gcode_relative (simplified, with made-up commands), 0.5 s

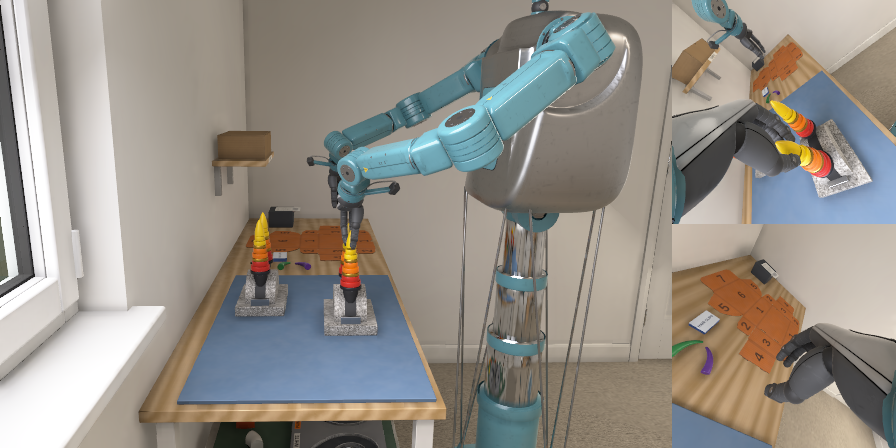R 471 -429 241, 0 0 -100, -10 -99 0, 40, tips 15 19 125, 24 74 126, 6 74 126. L 444 45 236, 0 0 -100, -20 98 0, 16, tips 16 -28 124, 24 -59 125, 7 -59 125. Base. Camera 514 1286 573, -3 -97 -23, -100 2 1

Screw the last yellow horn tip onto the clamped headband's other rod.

T1 G91 G1 X0.0 Y0.0 Z0.0 A0.0 B0.0 C0.0 S40.4
T2 G91 G1 X-1.8 Y-0.5 Z0.4 A-0.2 B-0.2 C-45.6 S1.3
